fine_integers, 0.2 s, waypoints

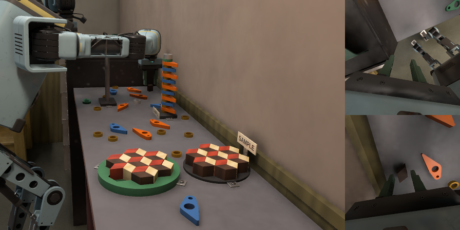R 649 -93 43, 1 -1 -100, -95 32 -2, 43. L 326 140 200, 0 1 -100, -87 -49 0, 43. Base. Camera -400 -1413 401, 65 70 -30, 75 -66 5
64862,-9287,4302,-18261,25456,-203,4314,32602,13994,20041,-27099,15776,5,4313,0,0,0

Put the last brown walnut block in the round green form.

64872,-9275,3833,-18265,25436,-216,4314,32593,13989,20050,-27099,15775,3,4313,-11,-4,0
